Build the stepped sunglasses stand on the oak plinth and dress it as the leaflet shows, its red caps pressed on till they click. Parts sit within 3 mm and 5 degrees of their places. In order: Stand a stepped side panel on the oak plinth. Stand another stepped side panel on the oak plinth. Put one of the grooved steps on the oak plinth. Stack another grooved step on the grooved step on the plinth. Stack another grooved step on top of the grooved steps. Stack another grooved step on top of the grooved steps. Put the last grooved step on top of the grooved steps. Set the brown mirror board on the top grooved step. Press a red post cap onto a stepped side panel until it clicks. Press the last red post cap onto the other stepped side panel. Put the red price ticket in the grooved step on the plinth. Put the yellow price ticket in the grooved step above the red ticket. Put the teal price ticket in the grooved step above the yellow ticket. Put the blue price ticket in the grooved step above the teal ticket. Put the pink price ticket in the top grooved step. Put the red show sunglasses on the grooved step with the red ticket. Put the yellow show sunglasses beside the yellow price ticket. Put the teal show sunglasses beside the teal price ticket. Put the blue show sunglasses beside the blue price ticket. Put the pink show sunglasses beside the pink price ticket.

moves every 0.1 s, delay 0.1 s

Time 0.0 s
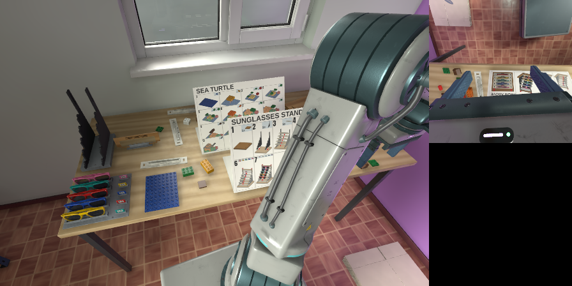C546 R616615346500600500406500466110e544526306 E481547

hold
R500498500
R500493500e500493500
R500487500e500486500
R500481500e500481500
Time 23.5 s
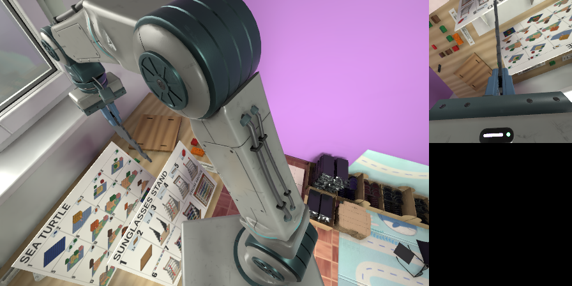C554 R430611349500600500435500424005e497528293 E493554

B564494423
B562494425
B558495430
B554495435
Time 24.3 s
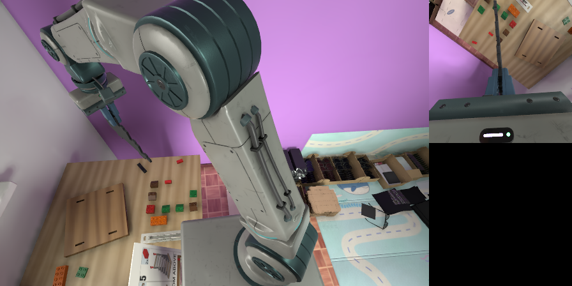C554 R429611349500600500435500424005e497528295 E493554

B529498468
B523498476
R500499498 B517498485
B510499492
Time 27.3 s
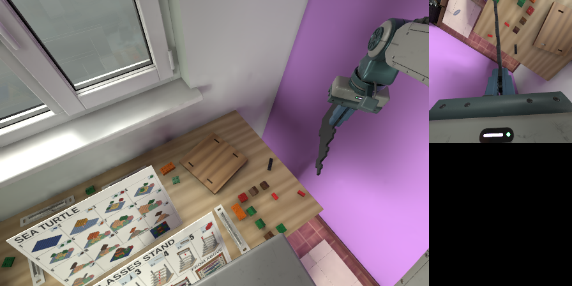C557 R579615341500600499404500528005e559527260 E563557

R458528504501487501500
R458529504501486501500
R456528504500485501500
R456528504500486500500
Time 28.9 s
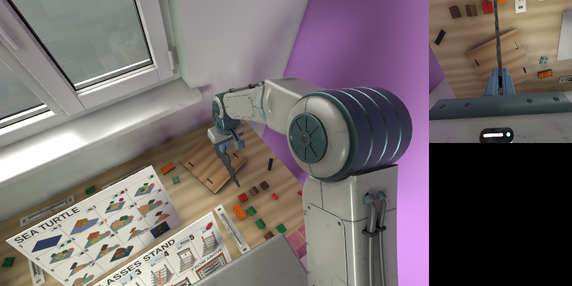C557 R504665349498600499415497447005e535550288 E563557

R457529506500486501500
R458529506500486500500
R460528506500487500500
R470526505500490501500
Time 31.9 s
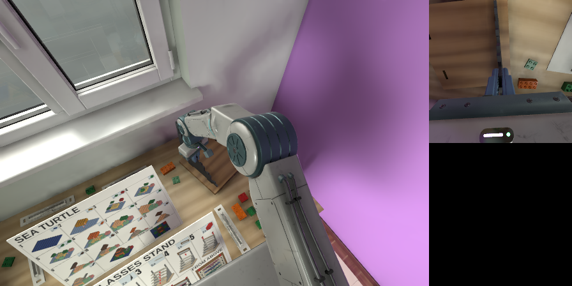C557 R480689352500600498432498426005e520573299 E563557

hold
R499502499501500499500
R499504498
R499505499501500499500
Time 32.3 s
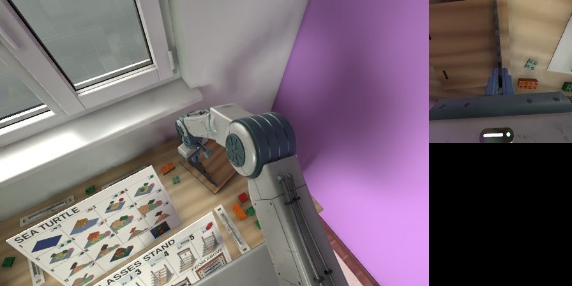C557 R480690352500600499433499426005e519574298 E563557

R500504499
hold
hold
R500502500
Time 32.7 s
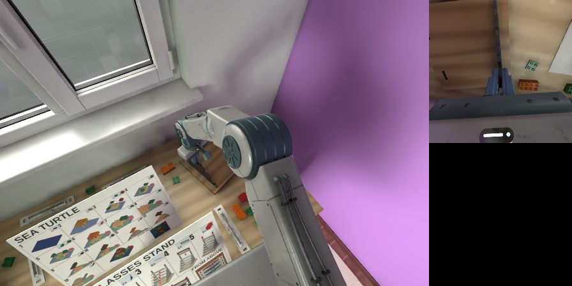C557 R480691352500600500433500426005e518574299 E563557

hold
R500502500500500500518
hold
hold
hold
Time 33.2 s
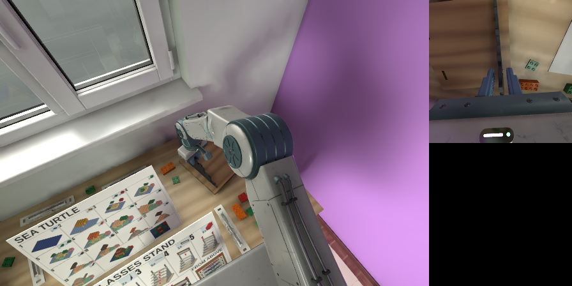C557 R480691352500600500433500426023e519574298 E563557

hold
hold
hold
hold
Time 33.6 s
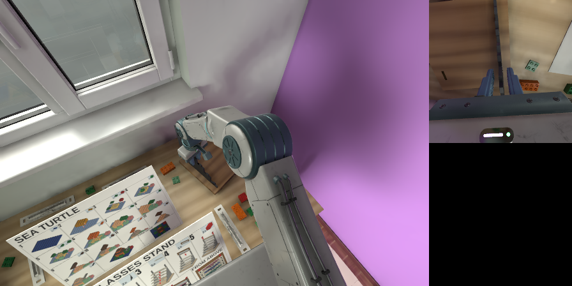C557 R480691352500600500433500426023e518574298 E563557

hold
hold
hold
hold
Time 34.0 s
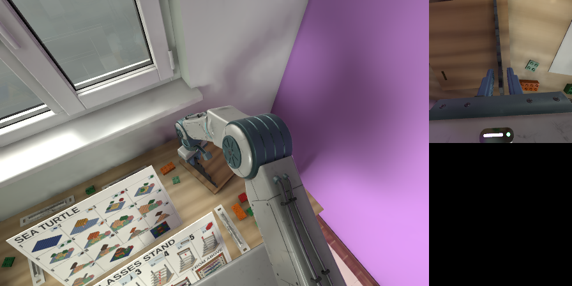C557 R480691352500600500433500426023e518574299 E563557

R500487499
R500473500e500482492
R501464501
R502462502500501500503
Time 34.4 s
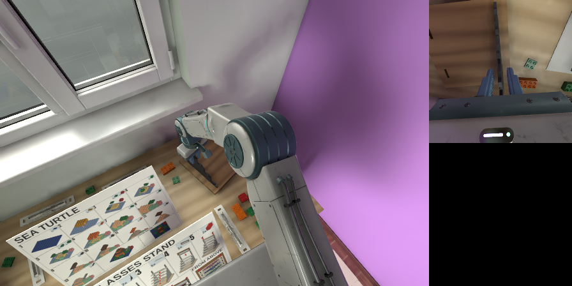C557 R480684352500600500432500426023e519568296 E563557

R505458505500504500500
R507454507500506500503
R507452508500507500500
R506452509500507500500
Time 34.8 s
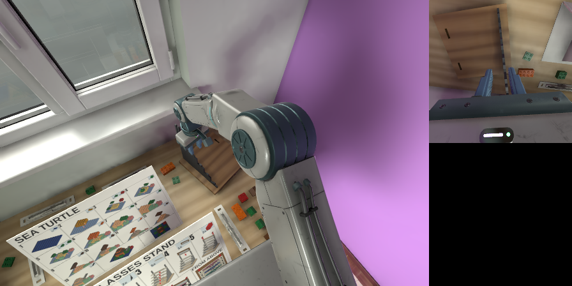C557 R482665354500600500428500431029e523558291 E563557

R506453509500507500500
R506455509500507500500
R505463508500505500500
R503473506
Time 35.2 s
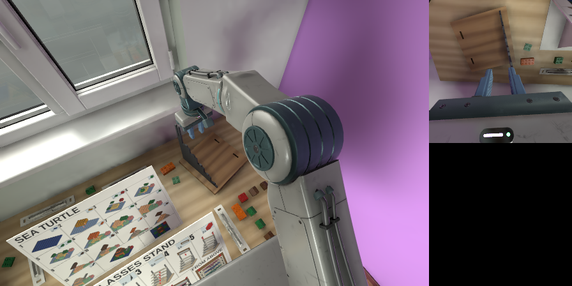C557 R484645358500600500421500438029e525552288 E563557

R501486503
hold
R500500500
hold
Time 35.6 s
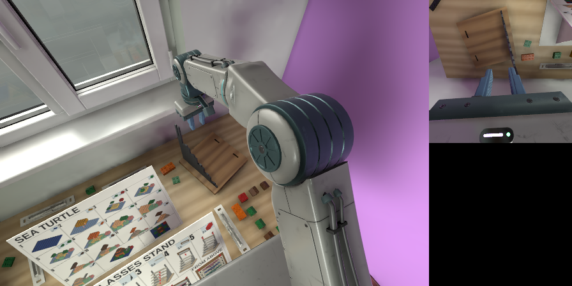C557 R485640360500600500421500439029e526552287 E563557

hold
B497500501
B492500503
R499500499500501500500 B487500504
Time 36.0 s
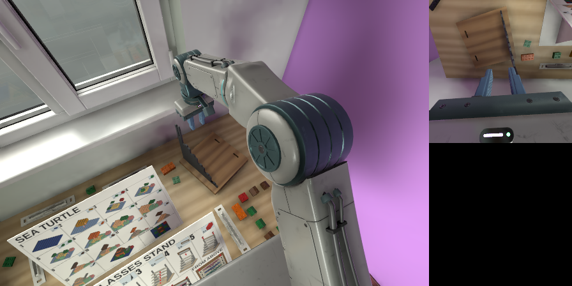C557 R485640360500600500421500439029e525552287 E563557

B481500506
B475500508
B470500509
B465500511
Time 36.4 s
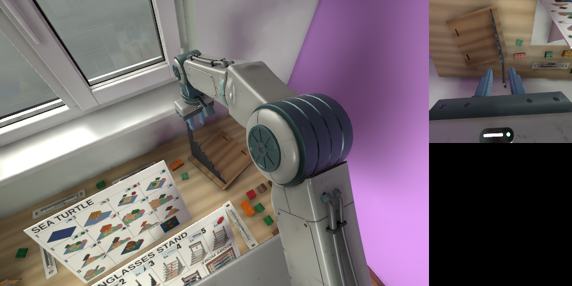C557 R485640360500600500420500440029e526552287 E563557

B460500513
B455499514
B451499516
B447499516
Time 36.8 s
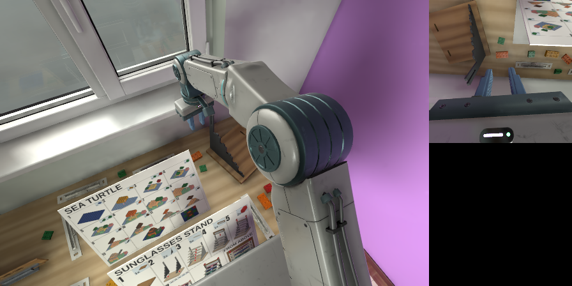C557 R485640360500600500420500440029e526552287 E563557

B443499516
B440499518
B436499520
B433499521
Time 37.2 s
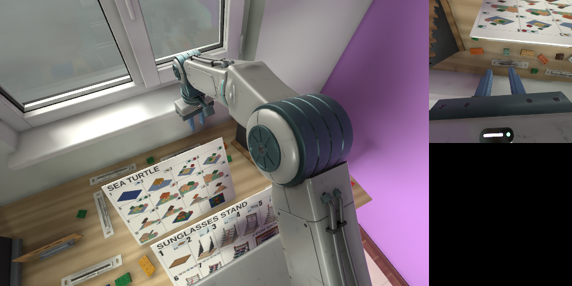C557 R485640360500600500420500440029e525552287 E563557

B431499522
B429498523
B428498523
B427498522
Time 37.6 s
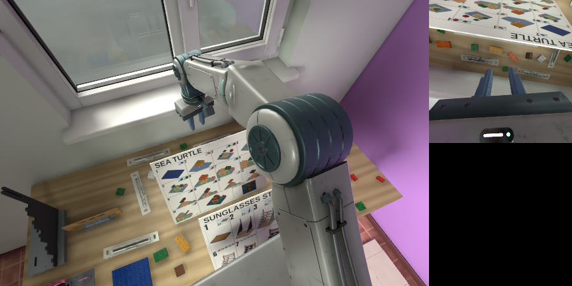C557 R485640360500600500420500440029e526552287 E563557

B426499521
B425498522
B425498523
B425498524
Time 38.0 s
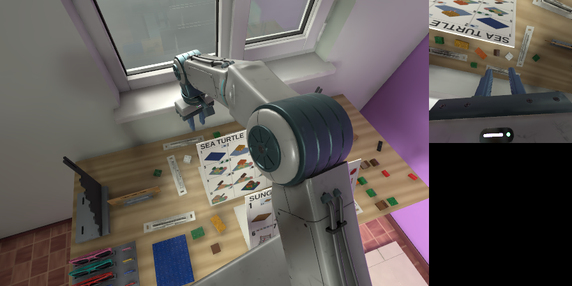C557 R485640360500600500420500440029e530552289 E563557

B426499521
B428499521
B430498522
B432498523
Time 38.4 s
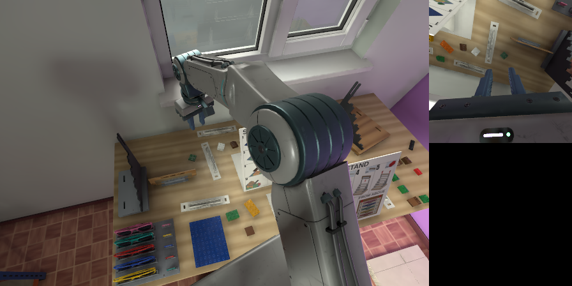C557 R485640360500600500420500440029e526552287 E563557

B435499520
B438499517
B441499518
B444499518
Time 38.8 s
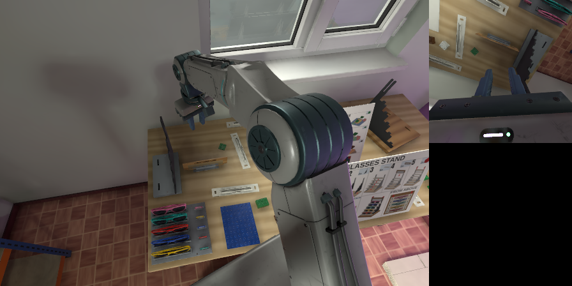C557 R485640360500600500420500440029e526552287 E563557

B448499516
B453499514
B458499512
B462499511
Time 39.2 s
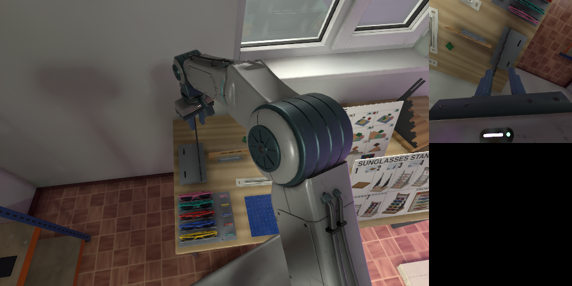C557 R485640360500600500420500440029e526552287 E563557

B467499510
B472500508
B478500505
B483500504
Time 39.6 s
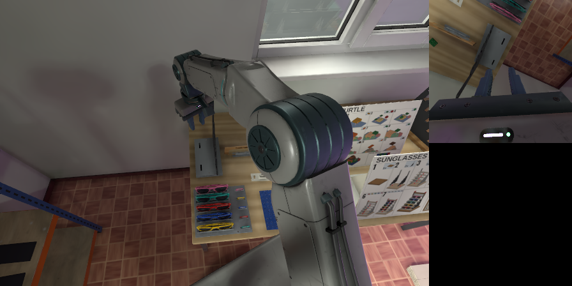C557 R485640360500600500420500440029e526552287 E563557

B489500505
B494500504
hold
hold
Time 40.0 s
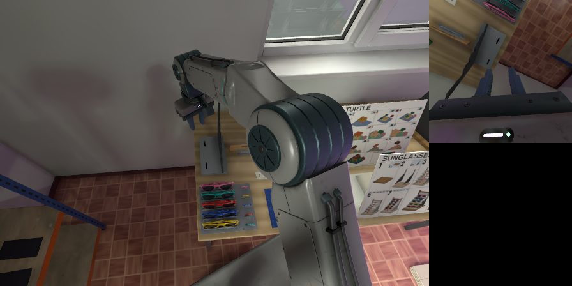C557 R485640360500600500420500440029e526552287 E563557

hold
R501502501500501500500 B500500500
R508513507500506500500
R517525515500512500504
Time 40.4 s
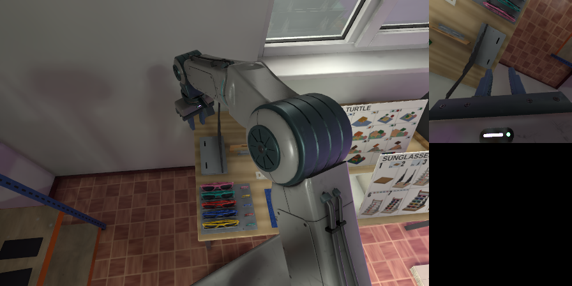C557 R487644362500600500417500445029e526553288 E563557

R522533520500516500500
R523535522500517500507
R523536521500517500500
R523537521500518500500
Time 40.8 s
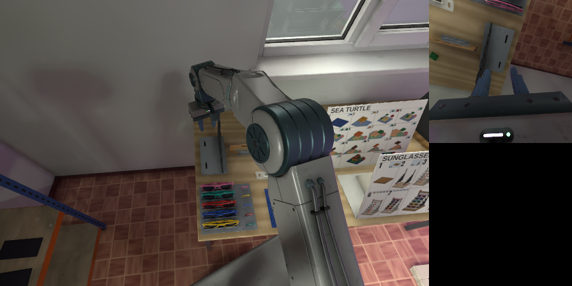C557 R496657370500600500407500464036e527563296 E563557

R523538521500518500500
R522536520501517500500
R517531514501512500500
R510525508501507500500
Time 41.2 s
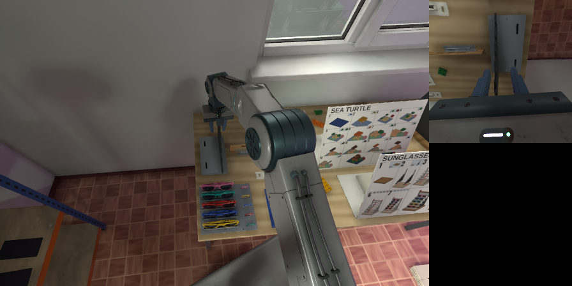C557 R504673378500600499401500487036e529576302 E563557

R503514503
hold
R500499500500500500500
hold
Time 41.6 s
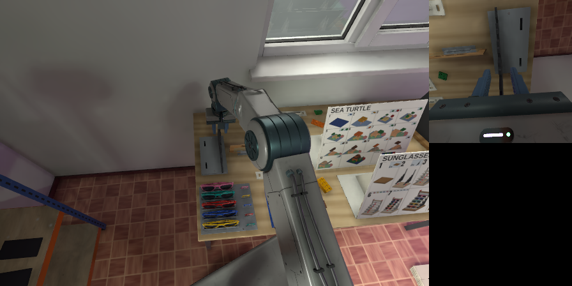C557 R505676379500600500400500490036e529579304 E563557

hold
R501511500500500500492
R502522500500500501487
R502527501
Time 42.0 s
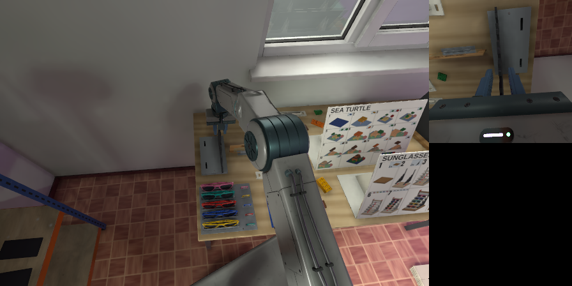C557 R506681379500600499400500490023e529582305 E563557

R501525501500500500497
R500522500
R500518499
R500510500
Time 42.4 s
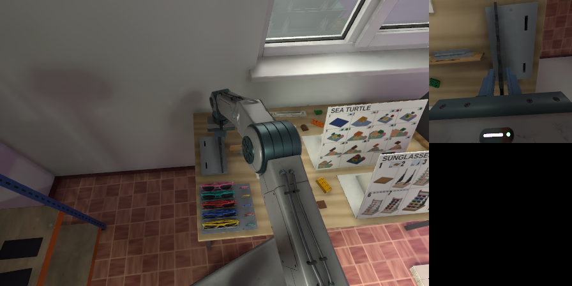C557 R506691379500600499400500490020e529588306 E563557

hold
hold
R500500499500500500480
hold
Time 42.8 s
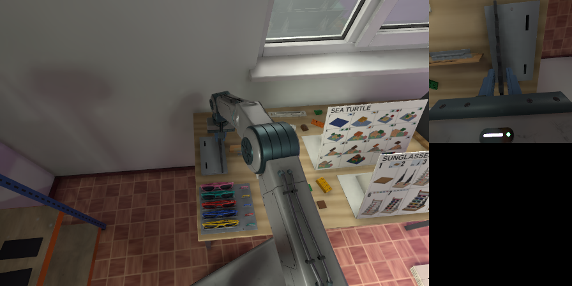C557 R506692379500600499400500490008e529589306 E563557

hold
hold
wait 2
R501485498
R503469495
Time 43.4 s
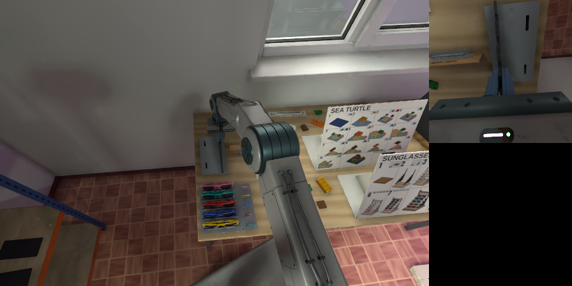C557 R506690379500600499400500490005e529587306 E563557

R507457489500498500500
R511454483500497500500
R513453480500496500500
R514452478500495500500
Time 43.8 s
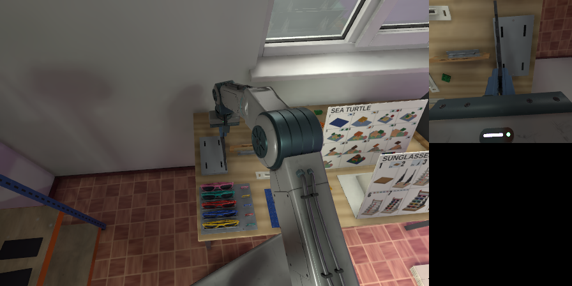C557 R511668372500600500401500485005e533568300 E563557

R515453478499494500500
R516453478499494500500
R516454478500495500500
R516453478500495500500
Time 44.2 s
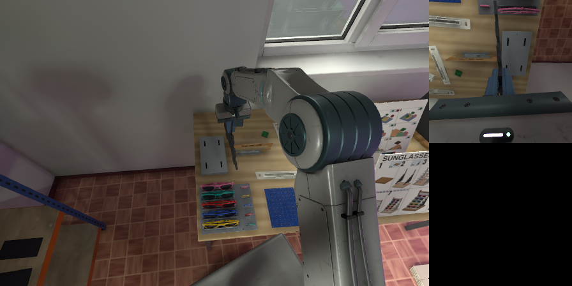C557 R517648362500600501403500477005e539550289 E563557

R517454478499494500500
R518454478499494500500
R518455478499495500500
R518455478500495500500
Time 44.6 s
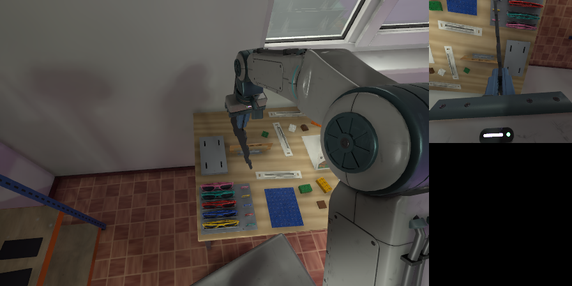C557 R524631354500600500405500470005e544537276 E563557

R518455479500495500500
R517457480500495500500
R514465484499497500500
R511474489
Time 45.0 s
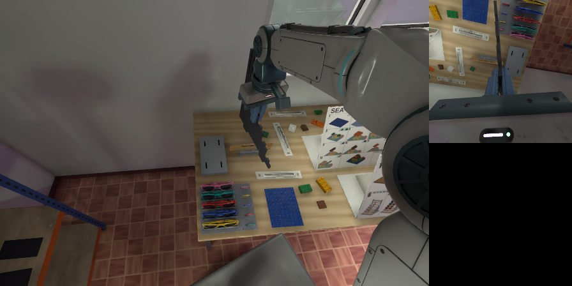C557 R531614346500600500407500464005e548528264 E563557

R506486495
hold
hold
R500500500
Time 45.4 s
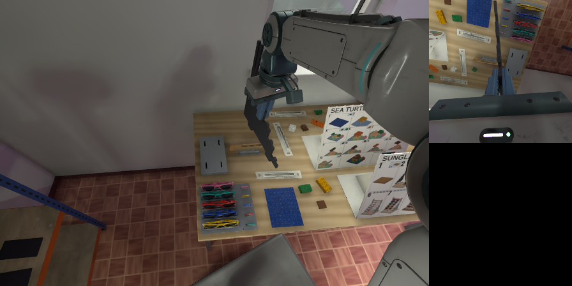C557 R533610345500600499407499464005e549527262 E563557

hold
B504500498
B511500496
B519500493
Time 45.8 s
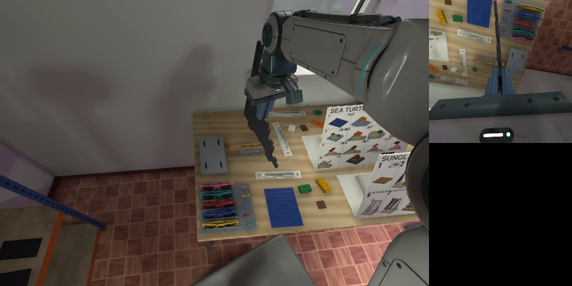C557 R533610345500600500407500464005e548527261 E563557

B527500489
B535500486
B542499484
B548499482
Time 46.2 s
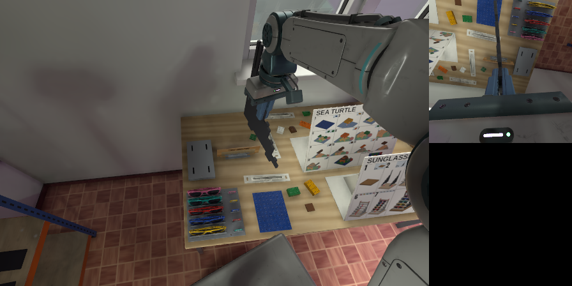C557 R533610345500600499407500464005e549527262 E563557

B553499480
B558499479
B563499476
B566498475
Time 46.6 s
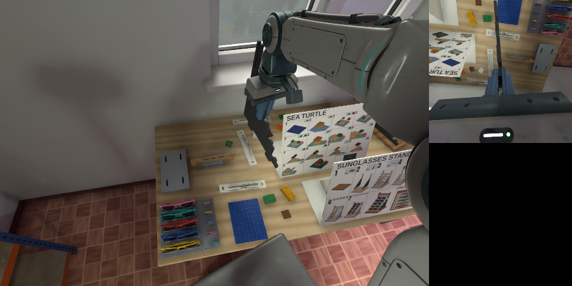C557 R533610345500600499407500464005e545527260 E563557

B569498474
B571498474
B572498475
B572498473
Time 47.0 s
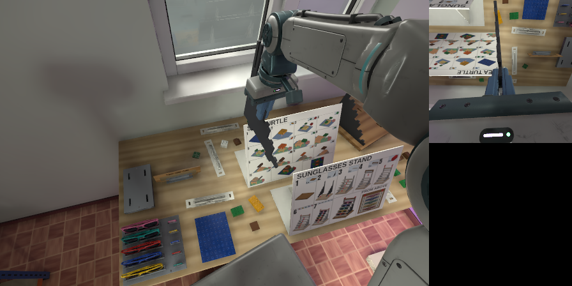C557 R533610345500600499407499464005e545527260 E563557

B571498474
B569498475
B566498476
B563499477
